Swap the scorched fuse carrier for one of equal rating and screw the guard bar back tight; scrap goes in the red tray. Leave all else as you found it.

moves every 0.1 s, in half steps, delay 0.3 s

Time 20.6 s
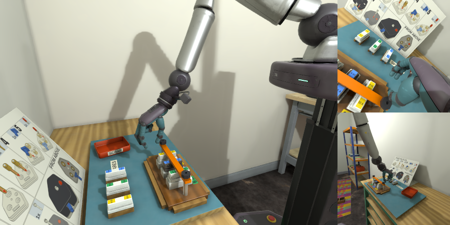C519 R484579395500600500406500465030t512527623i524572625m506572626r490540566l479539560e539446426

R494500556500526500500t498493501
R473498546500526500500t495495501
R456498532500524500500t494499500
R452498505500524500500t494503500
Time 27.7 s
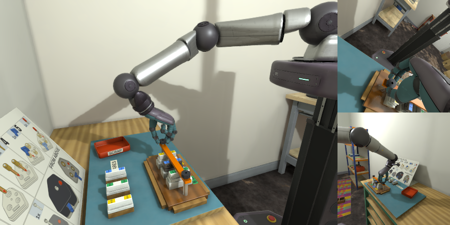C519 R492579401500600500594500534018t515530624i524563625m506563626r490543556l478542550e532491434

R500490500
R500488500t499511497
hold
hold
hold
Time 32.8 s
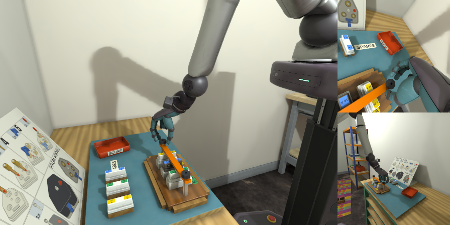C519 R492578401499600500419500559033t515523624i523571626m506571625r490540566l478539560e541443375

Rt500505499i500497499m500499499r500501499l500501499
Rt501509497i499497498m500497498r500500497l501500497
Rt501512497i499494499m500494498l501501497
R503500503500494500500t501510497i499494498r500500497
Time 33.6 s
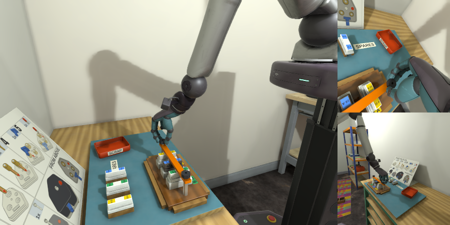C519 R492579401501600500420501560018t515531624i523563625m506564625r490540563l479540557e541444372

R501498501497394503500
R501498501496386501500r500501498l500501498
R503498500496382501500
R503498500497382500500
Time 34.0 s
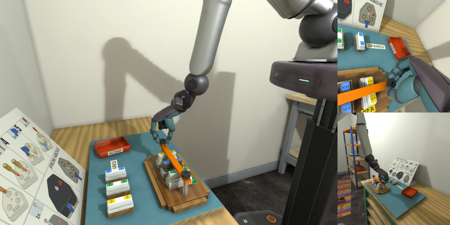C519 R492579401501600501405501531018t516531624i523564625m506564625r490540559l479540554e538441396

R504500501499384501500r499501499l500501499
R501500504499390501500e609648763
R499498507500394503500
R497496508499388504500t505512497i500497499r500501499l500501499e608722682
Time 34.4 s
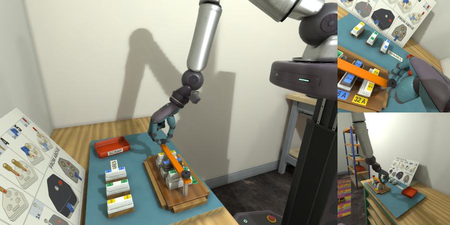C519 R492579400502600500405502470018t514531624i523562625m506564625r490541558l479541552e541444429

R497494508497376503500e572716611
R496496507496364501500
R499496504496354501500
R500496500494350500500t499511497i499494499r500501500
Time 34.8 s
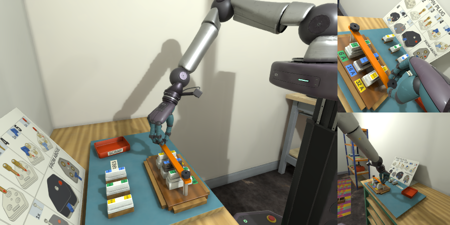C519 R492579401502600501438502422018t514530624i523561625m506564625r490542557l478542551e556467465

R501496499496346499500e412554413
R500498497497346497500
R500498497499346499500
R500498497499346499500e410502379
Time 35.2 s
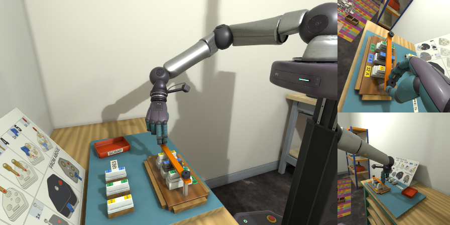C519 R492579402500600502507502400018t517532624i524564625m506564625r490542556l478542551e556491467

R501496496499346499500
R501496496500370497500
R501496496501414499500
hold
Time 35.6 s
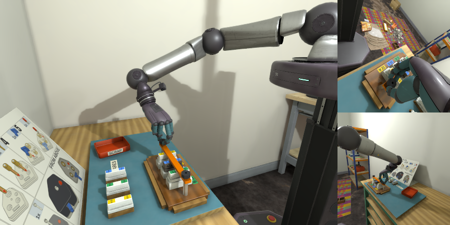C519 R491579402499600500578501437018t516532624i524563626m506565625r490543556l478542551e542495451

hold
hold
hold
hold
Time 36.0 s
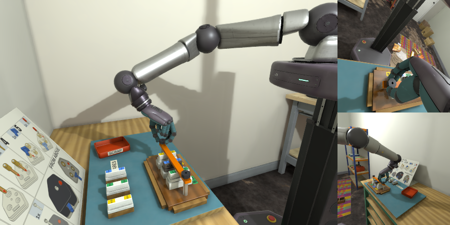C519 R491579401500600500599500488018t515531624i524563625m506565625r490543556l478542551e534493440

hold
hold
R503500497
hold
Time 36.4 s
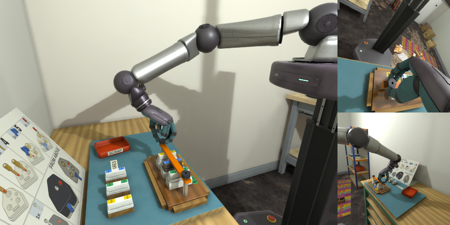C519 R491579401500600500599500490018t515531624i524563625m506565625r490543556l478542551e534492439

hold
R503498497500454500500e486500474
R503498497500416500500
R501498496500414500500
hold
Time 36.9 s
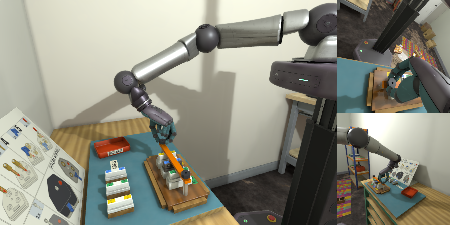C519 R491579401500600500599500490018t516531624i524563625m506564625r490543556l478542551e534492439

hold
hold
hold
R503498497500498500500
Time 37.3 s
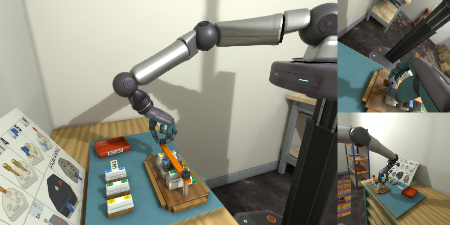C519 R491579401500600500596500527018t516531624i524563626m506564625r490543556l478542551e532490434

hold
R503494497
R503490497
hold
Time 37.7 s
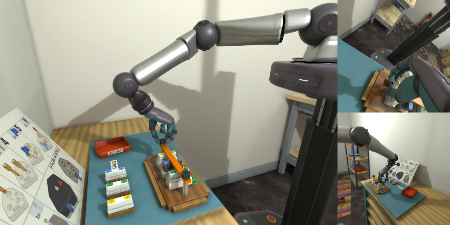C519 R491579401500600500595500530018t516531624i524563626m506564625r490543556l478542551e532490434

hold
R501496501
hold
hold
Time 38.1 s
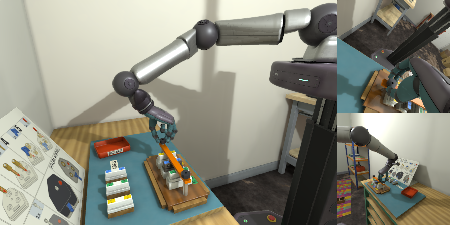C519 R492578400500600500595500531018t515531624i524563625m506564625r490543556l478542551e532490434

hold
hold
R503498503
hold
hold
